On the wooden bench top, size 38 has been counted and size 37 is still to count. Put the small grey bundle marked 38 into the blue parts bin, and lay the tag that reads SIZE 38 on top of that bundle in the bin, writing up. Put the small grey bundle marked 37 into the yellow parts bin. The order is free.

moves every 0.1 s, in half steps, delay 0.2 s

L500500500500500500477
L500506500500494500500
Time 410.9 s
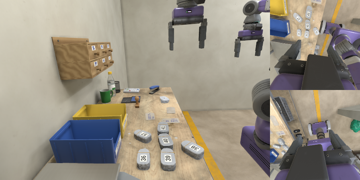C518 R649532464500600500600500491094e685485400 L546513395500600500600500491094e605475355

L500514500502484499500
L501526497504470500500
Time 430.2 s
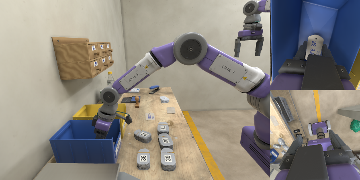C518 R649532464500600500600500491094e685485400 L456603387466594503509500600053e541511376

hold
hold
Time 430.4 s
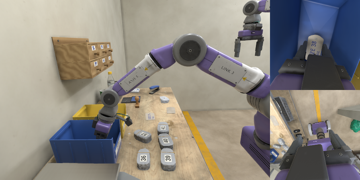C518 R649532464500600500600500491094e685485400 L456604387466594503509500600054e541511376

hold
hold
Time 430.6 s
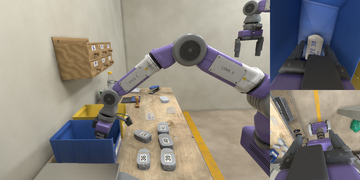C518 R649532464500600500600500491094e685485400 L456604387466594503509500600071e541511376

hold
L500480500
L503456501
L505426502500502500500
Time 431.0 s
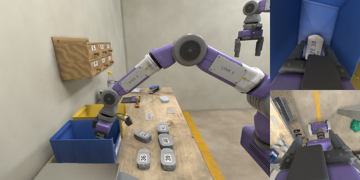C518 R649532464500600500600500491094e685485400 L456604387466594503509500600071e541511376

L512406504500504500500
L525400510500508500500
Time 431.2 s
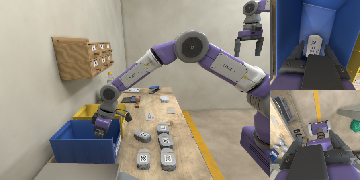C518 R649532464500600500600500491094e685485400 L457598387466594503509500600071e542509376

L540412515500512500500
L552438523500518500500
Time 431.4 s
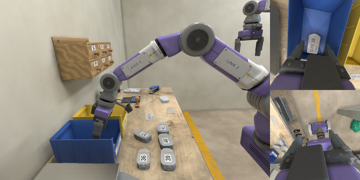C518 R649532464500600500600500491094e685485400 L458587387466594504511500599071e546504376

L563468529500522500500
L577504539499530498500
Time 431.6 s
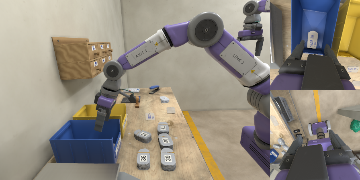C518 R649532464500600500600500491094e685485400 L463578389466594505516500599071e551498375

L587530548499538498500
L592542557500542500500
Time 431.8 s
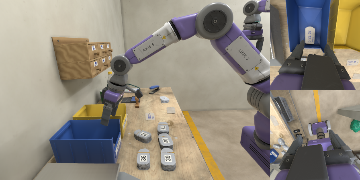C518 R649532464500600500600500491094e685485400 L470576392466594508525500597071e557493375

L593544558500542500500
L588548556499538498500
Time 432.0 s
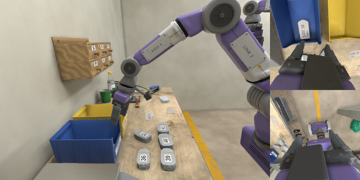C518 R649532464500600500600500491094e685485400 L480580398468594513539500592071e561490374

L578556547501530497500
L555564532502520499500
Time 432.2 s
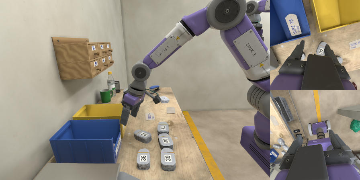C518 R649532464500600500600500491094e685485400 L490584404470594518553501585071e565487374

L533564519500510500500
L516552509500504500500
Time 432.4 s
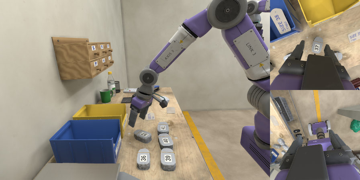C518 R649532464500600500600500491094e685485400 L498591409473594521561500579071e566486375

L506536504
L502518499
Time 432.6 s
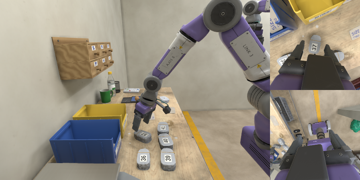C518 R649532464500600500600500491094e685485400 L500597410473594522563500577071e564488376

hold
L500500500
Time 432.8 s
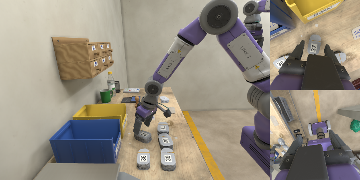C518 R649532464500600500600500491094e685485400 L501601411473594522564500577071e562489376

hold
L500502500
L500512500499502498500
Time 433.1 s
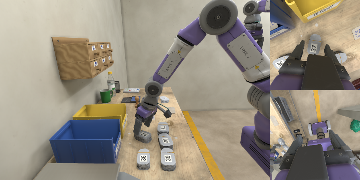C518 R649532464500600500600500491094e685485400 L501601411473594522564500577071e561490376

L498524501499504498500
L498530501
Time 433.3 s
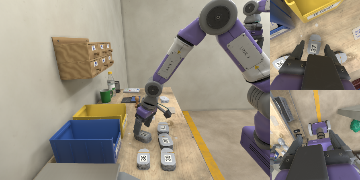C518 R649532464500600500600500491094e685485400 L501601411473594522564500577071e561490376

L498532501
L500528500
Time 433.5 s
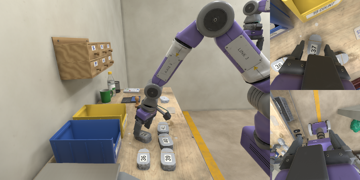C518 R649532464500600500600500491094e685485400 L501604411474594522565500576071e559491376

L500524500
hold
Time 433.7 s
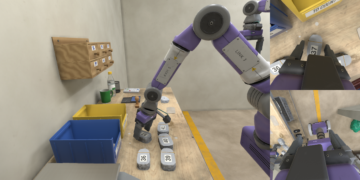C518 R649532464500600500600500491094e685485400 L500608411475594522565500576071e557493377

hold
L500500500
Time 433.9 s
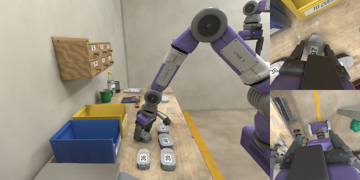C518 R649532464500600500600500491094e685485400 L500610411475594522565500576071e556494377

L502500499500500500472
hold
L500500500
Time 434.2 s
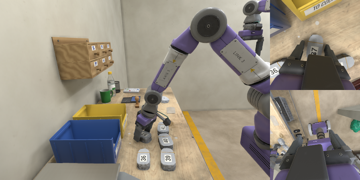C518 R649532464500600500600500491094e685485400 L501610411474594522565500576071e555495377

hold
hold
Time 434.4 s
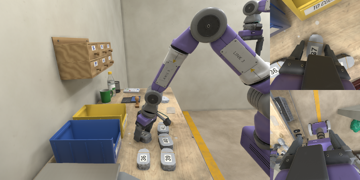C518 R649532464500600500600500491094e685485400 L501610411474594522565500576069e555495377

hold
hold
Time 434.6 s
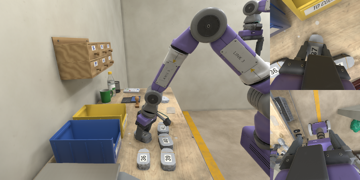C518 R649532464500600500600500491094e685485400 L501610411474594522565500576048e555495377

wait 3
L498480501
L497456503500496500500
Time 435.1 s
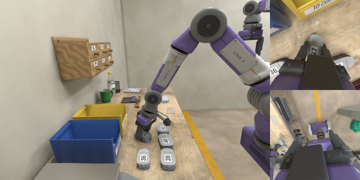C518 R649532464500600500600500491094e685485400 L501610411474594522565500576048e555495377

L488430513501488502500
L476414526501478502500
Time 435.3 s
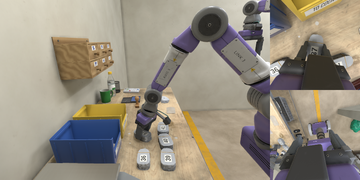C518 R649532464500600500600500491094e685485400 L500607411474594522565500576048e556494377

L456414541500466500500e520488512
L440426551499454498500
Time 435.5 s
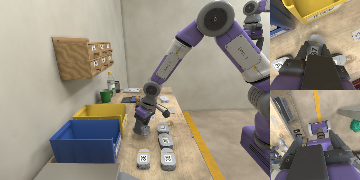C518 R649532464500600500600500491094e685485400 L499599413473594521560500580048e560491377

L428438553500450500500
L424444553501452502500
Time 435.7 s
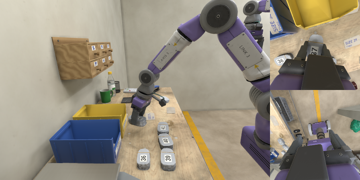C518 R649532464500600500600500491094e685485400 L494590417470594517549500587048e563489379

L428452542501458502500
L439460530500466500500
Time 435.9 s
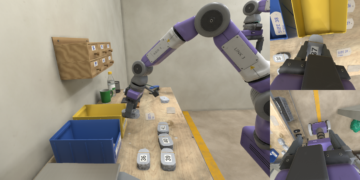C518 R649532464500600500600500492094e685485399 L486584423468594511532500595048e561491382

L454472520500476500500
L470482511501486502500
